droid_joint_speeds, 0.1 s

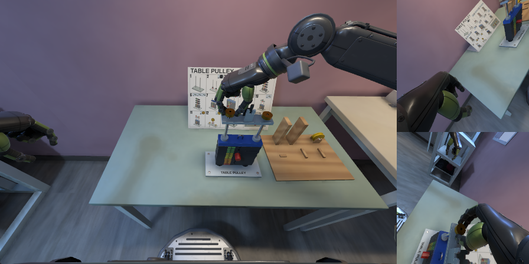R joints 108 49 -90 108 115 -62 -14, 425 -91 306, -1 3 -100, 29 96 3, 20, tips 15 29 124, 24 65 125, 6 63 125, -10 43 56, -22 42 51. L joints 59 117 -49 126 117 -55 -14, 311 397 276, 0 -1 -100, -90 43 -1, 23, tips 15 -20 125, 15 -74 125, 6 -43 74, -10 -40 66, -21 -39 60. Torso joints 338. Base. Head 0 49. Camera 99 1 584, 66 0 -75, 0 -100 0

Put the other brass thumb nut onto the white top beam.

[0.03, -0.04, -0.04, 0.04, -0.10, -0.01, 0.06, 0.96, 0.007, 0.061, -0.029, -0.005, -0.030, -0.010, -0.003, -0.027, -0.015, 0.000, 0.000, 0.000, 0.000, 0.000, 0.000, 0.00, 0.00, 0.00, 0.00, 0.00, 0.00, 0.00, 0.76, 0.000, 0.000, 0.000, 0.000, 0.000, 0.000, 0.000, 0.000, 0.000, 0.000, 0.000, 0.000, 0.000, 0.000, 0.000, 0.000, 0.000, 0.000, 0.00, 0.00, 0.00]
